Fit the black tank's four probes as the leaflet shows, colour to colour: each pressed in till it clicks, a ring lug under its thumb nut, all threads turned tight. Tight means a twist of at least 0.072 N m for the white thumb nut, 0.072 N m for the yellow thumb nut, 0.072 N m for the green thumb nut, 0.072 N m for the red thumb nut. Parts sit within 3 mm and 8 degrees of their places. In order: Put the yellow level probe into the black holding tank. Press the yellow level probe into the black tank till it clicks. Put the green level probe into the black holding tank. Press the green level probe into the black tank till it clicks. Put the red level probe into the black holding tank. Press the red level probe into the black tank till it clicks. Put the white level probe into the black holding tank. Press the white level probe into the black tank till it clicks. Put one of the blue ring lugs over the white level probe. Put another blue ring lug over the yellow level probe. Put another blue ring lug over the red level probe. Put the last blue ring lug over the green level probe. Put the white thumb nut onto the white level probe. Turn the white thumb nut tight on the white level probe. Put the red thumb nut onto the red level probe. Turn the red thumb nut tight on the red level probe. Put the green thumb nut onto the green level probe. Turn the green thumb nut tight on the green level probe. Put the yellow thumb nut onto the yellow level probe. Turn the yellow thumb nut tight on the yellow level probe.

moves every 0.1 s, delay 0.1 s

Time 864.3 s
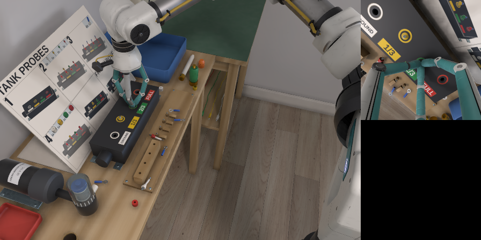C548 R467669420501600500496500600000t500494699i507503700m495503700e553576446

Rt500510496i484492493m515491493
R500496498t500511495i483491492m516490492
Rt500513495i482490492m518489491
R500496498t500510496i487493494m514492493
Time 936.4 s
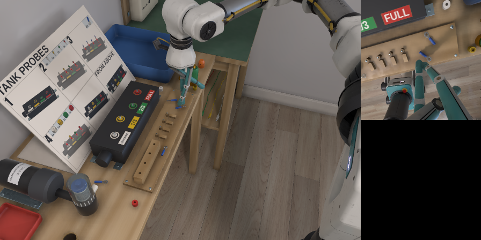C548 R503670428500600500590500544048t500579673i497508713m499496713e589592461

hold
hold
hold
hold
R496499484500505500500
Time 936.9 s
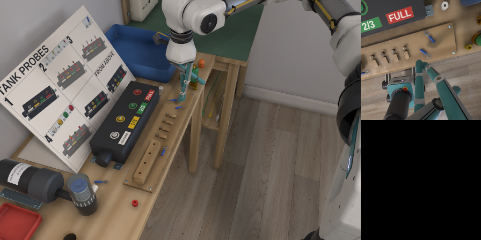C548 R503667428500600500590500544048t500579673i497508713m499496713e589591461

R492499468500511500500e482495497
R486500448500518500500
R483500435501523500500
R481500426501526500500
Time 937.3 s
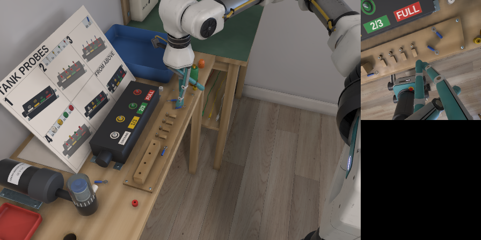C548 R500668417500600500595500532048t500579673i497508713m499496713e579589459

R480500422500528500500e442493480
R480500423500528501500e443492477
R482501428500526501500
R484504442500521501500
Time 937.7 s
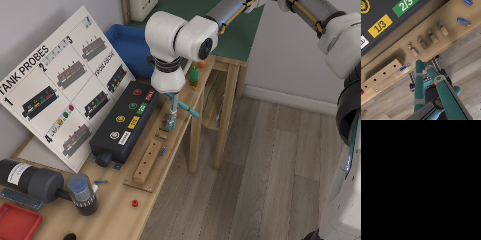C548 R494668393500600501600500502048t500579673i497508713m499496713e559586452

R487507458499515500500
R492507476
R497504488499504500500
hold
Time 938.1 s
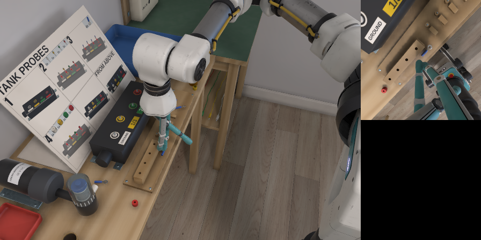C548 R489670380500600500599500486048t500579673i497508713m499496713e550587447

hold
hold
R500499499
R500502499
R499509500
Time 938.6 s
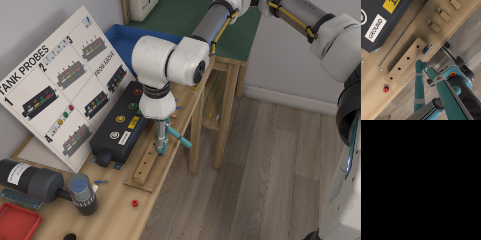C548 R489670380500600500599500485048t500579673i497508713m499496713e550588447

R499515500
R499517500
R499516499
R500514499
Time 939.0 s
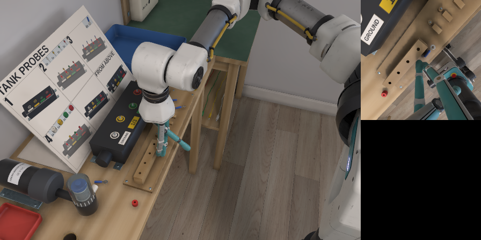C548 R489676380500600500599500485048t500579673i497508713m499496713e550591447

R500510499
R501506499
R501502500
R502500502
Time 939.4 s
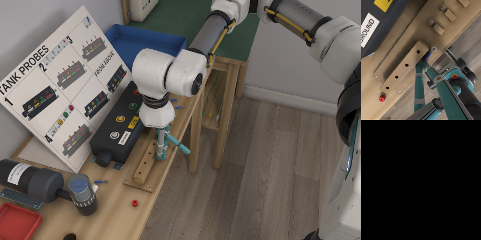C548 R489679380500600500599500485048t500579673i497508713m499496713e550592447

R502499504
R503499505e507497504
R503499507
R503499508
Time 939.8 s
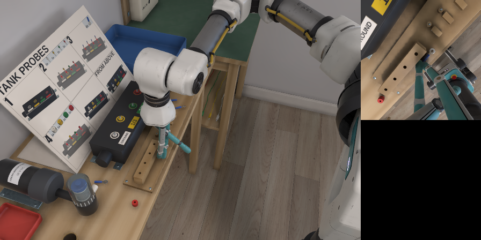C548 R489679382500600500599500485048t500579673i497508713m499496713e551592448

R504499509
R504499509
R504499509
R504499510
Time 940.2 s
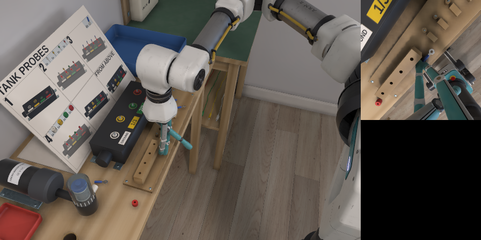C548 R491679385500600500599500485048t500579673i497508713m499496713e554592450

R504499510
R504499510
R503499507
R502499504
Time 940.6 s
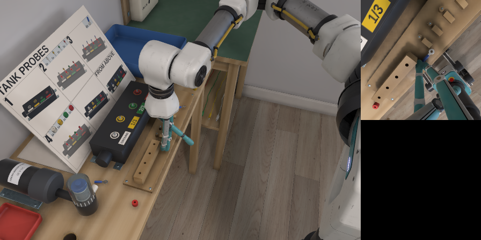C548 R492679389500600500599500485048t500579673i497508713m499496713e557592451

R501497501
R500494498
R500488496
R500481495
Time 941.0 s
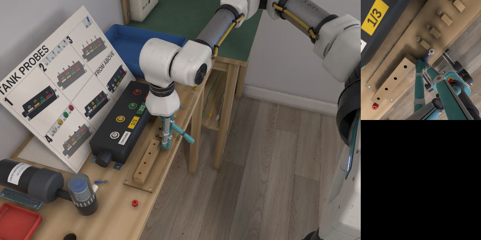C548 R492677389500600500599500485048t500579673i497508713m499496713e557591451

R500476495
R499474496
R499479497
R500487498
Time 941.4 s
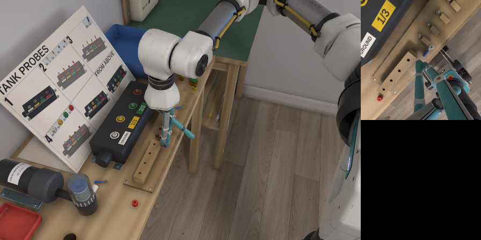C548 R491670388500600500599500485048t500579673i497508713m499496713e557588451

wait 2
R500498499
hold
Rt500494505
hold
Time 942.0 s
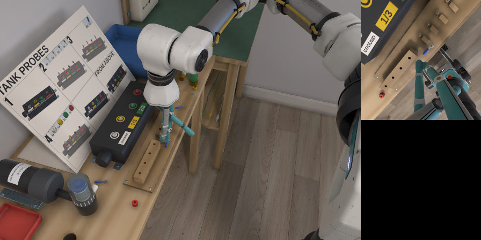C548 R491669388500600500599500485048t500579673i497508713m499496713e557587451

Rt500494505
Rt500494504
Rt500494504
Rt500493504
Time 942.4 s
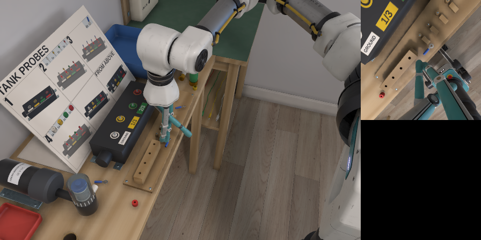C548 R491669388500600500599500485043t500571680i497508713m499496713e557587451

Rt500493504
Rt500493504
Rt500493503
Rt500493503
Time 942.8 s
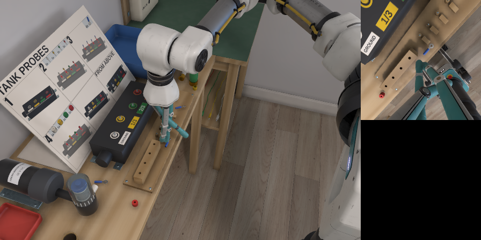C548 R491669388500600500599500485037t500562685i497508713m499496713e557587451

Rt500493503
Rt500493502
Rt500493502
Rt500492502
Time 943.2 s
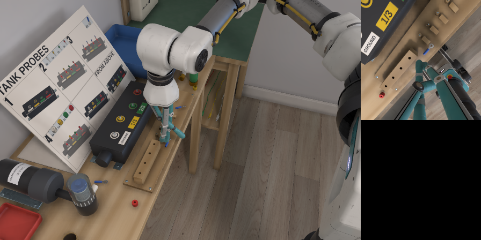C548 R491669388500600500599500485031t500553688i497508713m499496713e557587451

Rt500492502
Rt500492501
Rt500492501
Rt500492501
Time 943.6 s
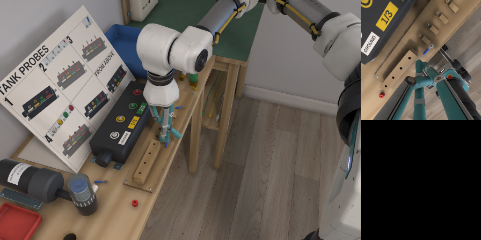C548 R491669388500600500599500485024t500544689i498508713m499496713e557587451

Rt500492501
Rt500492500
Rt500496498
Rt500500496
